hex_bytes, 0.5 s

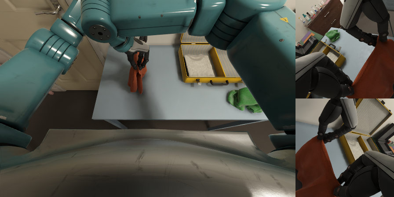R -41 323 296, -8 99 -6, 80 10 59, 2, tips 16 34 125, 22 52 126, 4 49 127. L -48 324 422, -9 100 2, -96 -10 27, 0, tips 15 -40 125, 21 -52 126, 4 -50 125. Base. Head 1 66. Camera 553, 0 91 41, 100 0 0

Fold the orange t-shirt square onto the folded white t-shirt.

7AE88D73872C7CD604FFF80080080080080080080080080080A84E7458D17E55F8FFF800800800800800800800800800800800800800800
